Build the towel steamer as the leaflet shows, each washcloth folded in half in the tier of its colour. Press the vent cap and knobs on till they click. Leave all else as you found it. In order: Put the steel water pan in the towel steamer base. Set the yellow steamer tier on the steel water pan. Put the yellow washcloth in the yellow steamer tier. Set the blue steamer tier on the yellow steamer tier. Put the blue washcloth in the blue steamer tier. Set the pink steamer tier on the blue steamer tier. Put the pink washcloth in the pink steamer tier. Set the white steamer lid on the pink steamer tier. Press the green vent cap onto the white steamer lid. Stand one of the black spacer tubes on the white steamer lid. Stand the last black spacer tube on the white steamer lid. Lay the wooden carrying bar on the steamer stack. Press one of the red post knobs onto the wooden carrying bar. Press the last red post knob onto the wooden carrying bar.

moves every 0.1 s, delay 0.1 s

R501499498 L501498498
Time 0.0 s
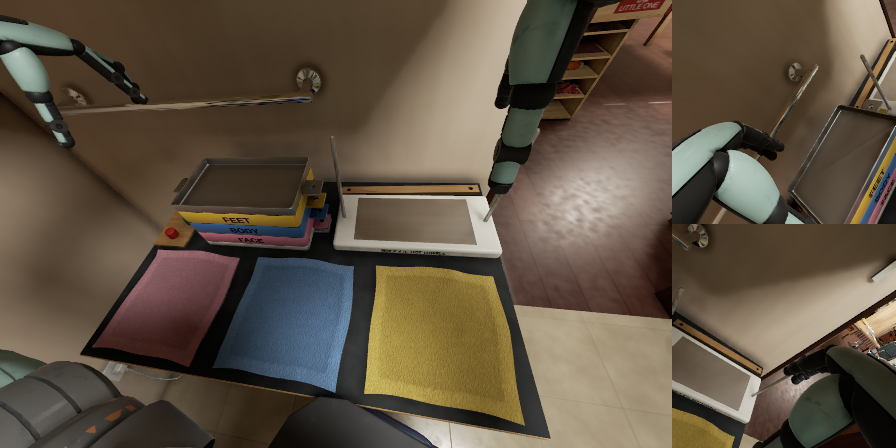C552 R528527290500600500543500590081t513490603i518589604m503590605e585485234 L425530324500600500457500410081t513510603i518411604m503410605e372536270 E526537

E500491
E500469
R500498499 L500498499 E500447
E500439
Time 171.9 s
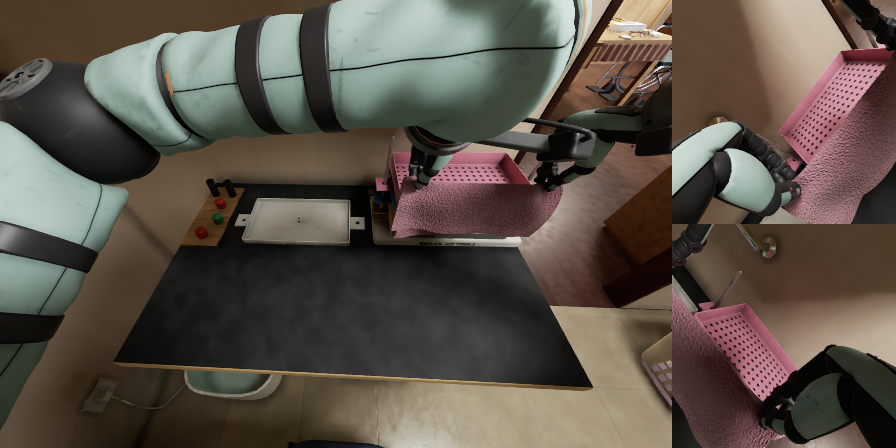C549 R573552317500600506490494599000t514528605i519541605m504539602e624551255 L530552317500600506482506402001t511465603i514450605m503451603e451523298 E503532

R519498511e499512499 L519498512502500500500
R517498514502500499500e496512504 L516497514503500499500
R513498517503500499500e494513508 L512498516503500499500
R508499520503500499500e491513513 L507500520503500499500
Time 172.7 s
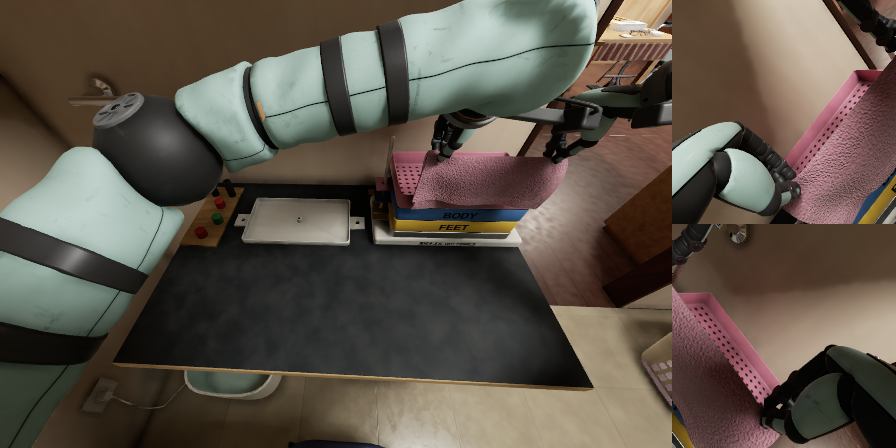C549 R583553333501599513489487599000t514528605i519542605m504537601e620560260 L541553333501599513483513402001t511464603i514450605m503451603e463528296 E503532

R500504521504500499500 L499504522505500499500
R500507520504500499500e485517512 L499507521505500499500
R500510519504501499500 L499510519504500500500
R500512518504501500500 L499512517504500500500
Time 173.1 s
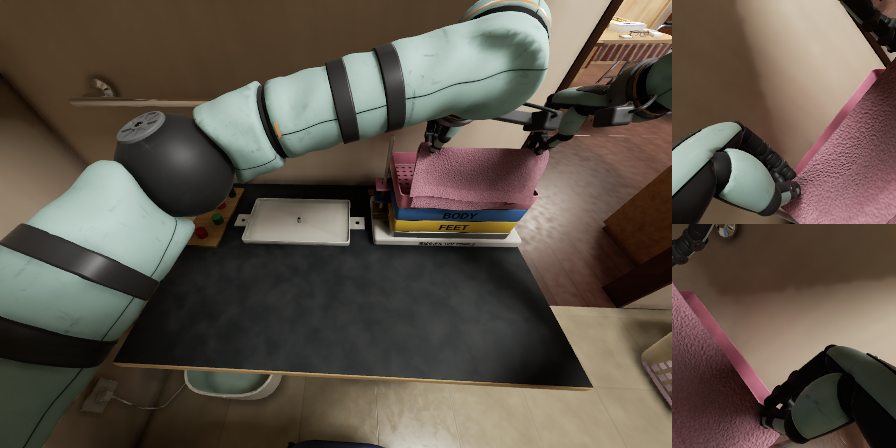C549 R584556343501598518490482598000t514529605i519542605m504536601e615565265 L541556343501598519483519403001t511464603i514450605m503451603e464532297 E503532

R500514516504500500500 L499514516504500499500
R500515515504500499500 L499516516503500499500
R500516514503500499500 L500516515503500500500
R500517513502500500500 L499517513
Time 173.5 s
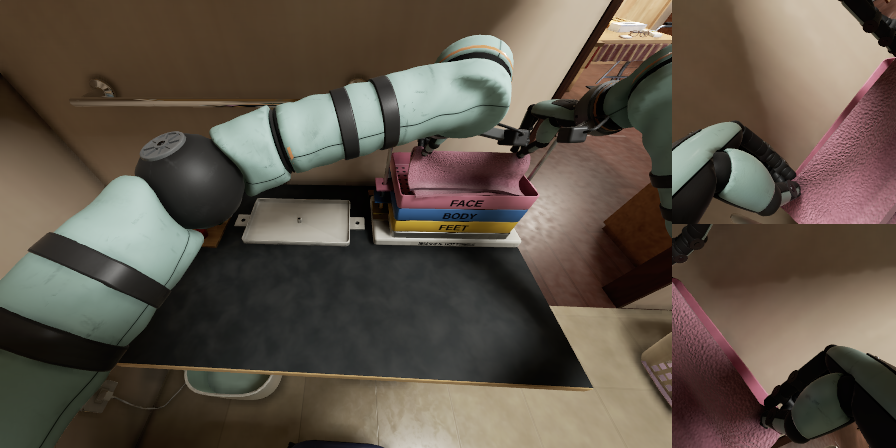C549 R584563351502597523490477597000t514529605i519542605m504536601e611572267 L542563351501597523483523404001t511464603i514450605m503450603e465537297 E503532

R500517513502500500500 L499517513
R499517512 L499518513501500499500
R500518512 L499518512
R499517511 L499517512501500500500
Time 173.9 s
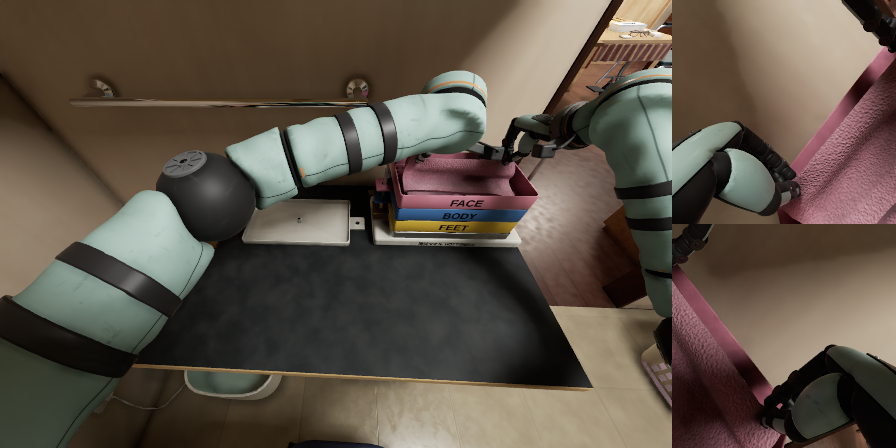C549 R585572357501597525490475596000t514529605i519542605m504536601e608577268 L542572357502597525483525405001t511464603i514450605m503450603e467542297 E503532

R499516510 L499516513
R500513507 L500513510
R500509505 L499509506
L498504502
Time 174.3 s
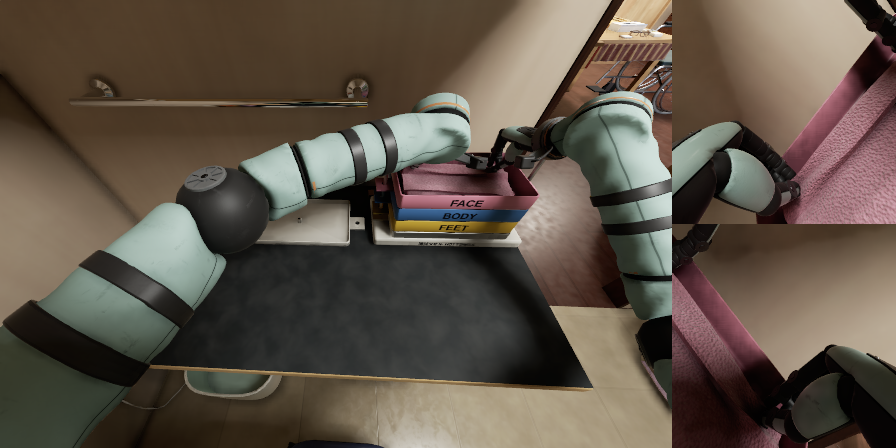C549 R585579362501597525490475596000t514529605i519542605m504536601e605580268 L542579363501597525483525405001t511464603i514450605m503450603e470545296 E503532

R499500500
hold
hold
R499499498t502527488 L499499498
R499499497t501520492i497487494m500504502 L499499497t504487494i503514495m500501500
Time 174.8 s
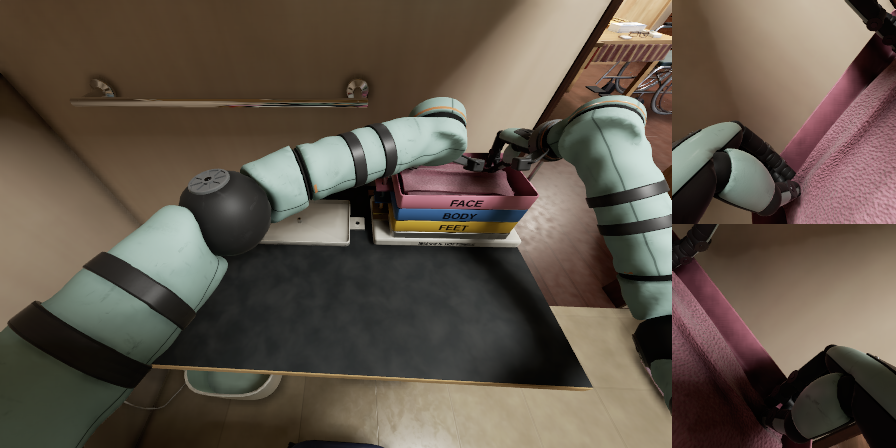C549 R585580363502597525490475596000t514529605i519542605m504536601e605580268 L542580363501597525483525405001t511464603i514450605m503450603e470546296 E503532

R499499497t500505498i499503499m499513504 L498499497t502502500i504502499m500496501
R499498496t499495500i499516501m499519504 L498499497t501513502i503494500m500493502
R499498496t499492500i498516499m499517502 L499499496t500515502i502492500m500492502
R499498497t499489501i498514499m500511501 L499498496t500516501i501491500m500495501
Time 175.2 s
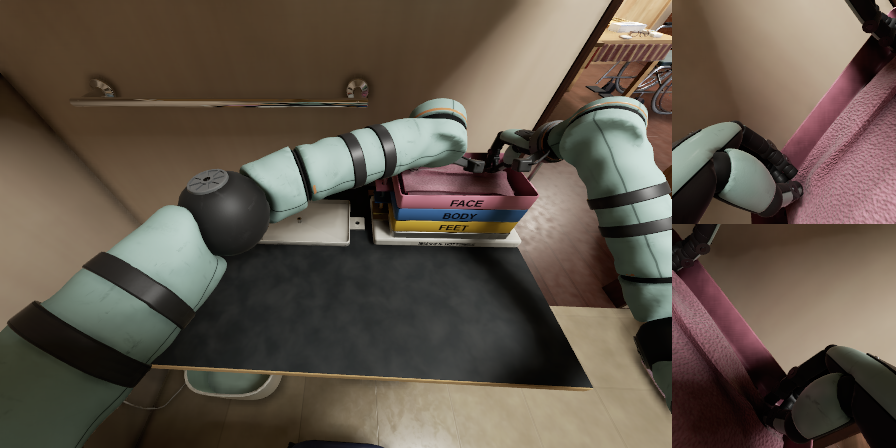C549 R585580362502597525490475596003t513530604i519546606m504546604e605581268 L542580363501597525483525405006t513467603i517450605m503447604e470546296 E503532

R499498497t499491500i499505499m500504500 L498498496t500512500i501495500
R499498496t500493500i499500500 L498499496t500509500i500499500
Rt500494500 Lt500507500
hold
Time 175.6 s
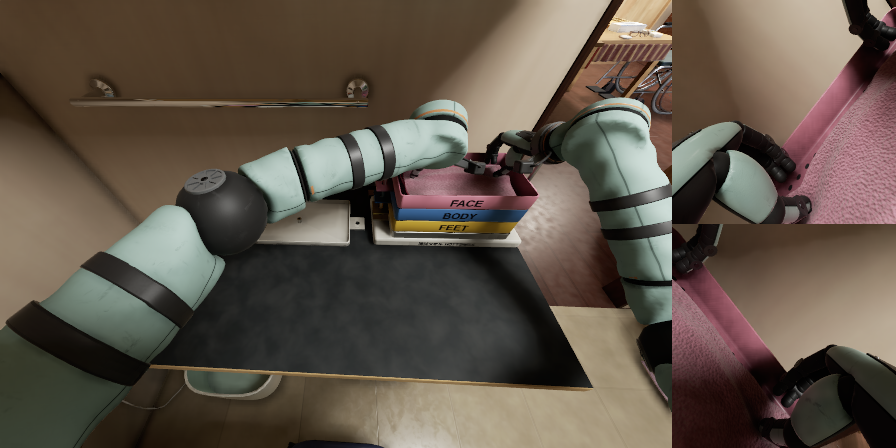C549 R585580361502597525490475596023t512521604i518558605m503557605e606581267 L542580362501597525483525405026t513480604i518442605m503442606e469547296 E503532

Lt500504501
Rt500498501 Lt500503501
Rt500499501 Lt500502501
Rt500500501 Lt500501501
hold
Rt500501500 Lt499500501
R499498500 L499499499
R499494500t500501500 L499495499
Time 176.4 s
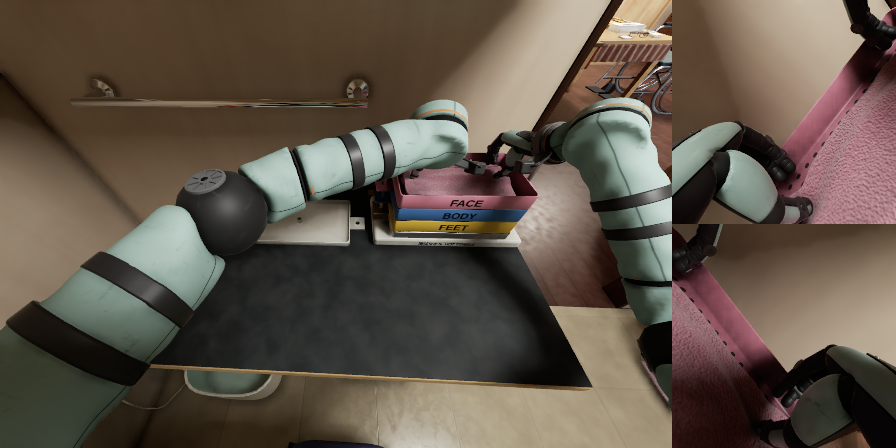C548 R585580361502597525490475596024t513520605i517557605m503556605e606581267 L542580362501597525483525405026t513481605i518442605m503442606e469547296 E503532

R499489499t500501500e496498505 L499489499t499500500
R499481498t500502500 L499482498500501500500t500499500
R498476496499499500500 L498477496499502500500t500498500
R498475493497499500500 L497475494497502500500t501498499
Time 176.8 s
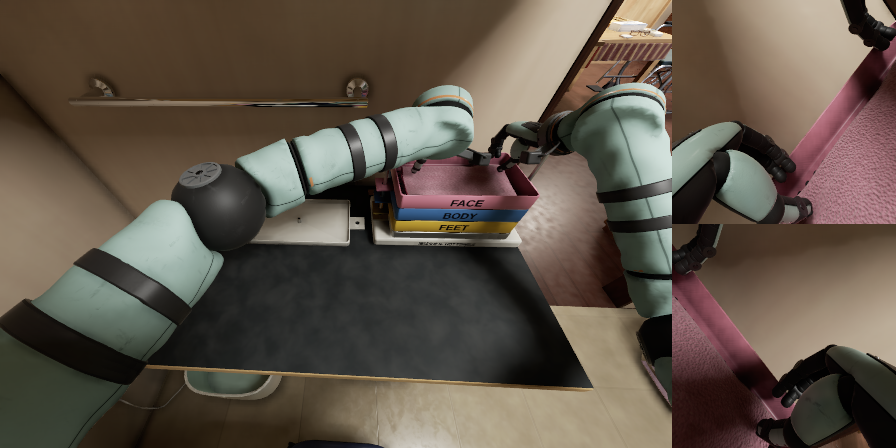C549 R585574360501597525490475596023t513521605i517557605m503556605e605579268 L542575361501597525482525405026t512481605i518442605m503442606e469544296 E503532

R497476491494498500500 L496476492494503500500
R497477491493498500500 L496477491493504501500
R498477491493498500500 L496478491493505501500
R498481491494498500500 L496482492494504501500
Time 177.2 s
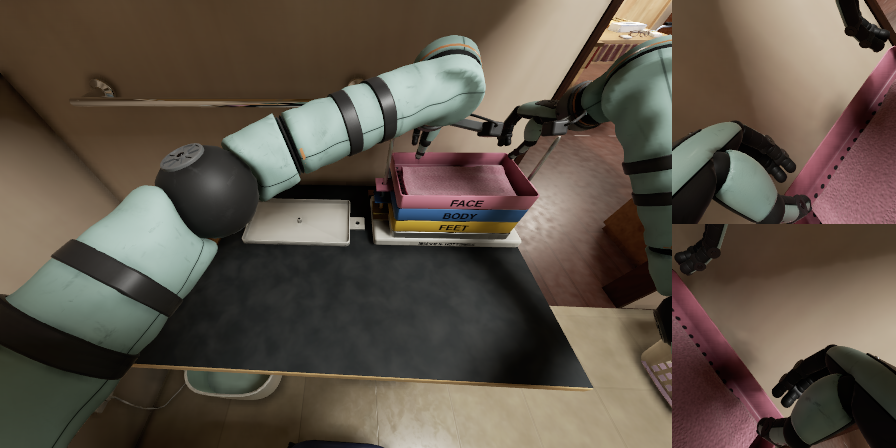C549 R584565357501599517487484598022t513522605i517557605m503556605e606571272 L541565358501599516477516404024t513479604i518442605m503442606e468539296 E503532

R498486493496498499500 L497486494496503501500
R498492496498499500500 L498492496
R499496498499500500500 L498497498499500500500
R499498499
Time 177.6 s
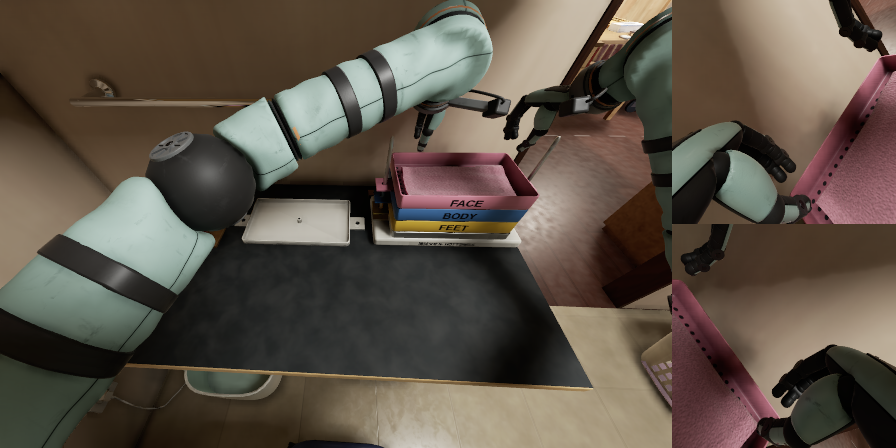C549 R584561355501599511485489598022t513522605i517557605m503556605e607566273 L541561356501599511473511404024t513479604i518442605m503442606e468536296 E503532

hold
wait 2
R498498499
R496498499 L498498498
hold
